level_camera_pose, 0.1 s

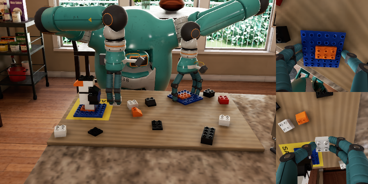R -64 339 791, -1 100 -1, -10 -1 -100, 25, tips 0 -21 144, 12 22 146, -12 22 146. L 184 409 987, 0 100 1, -81 0 -59, 91, tips 0 55 146, 12 -53 147, -12 -53 147. Base. Camera 438, 0 38 93, 100 -1 0
R484585448499600499490499400025t500500500i500500500m500500500 L546602497500600501419500441091t500500500i500500500m500500500 B500500500

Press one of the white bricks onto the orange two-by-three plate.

R484585448499600499490499400010t500523490i500481494m500481493 L541602497500600501408500461076t500497500i500505500m500504500
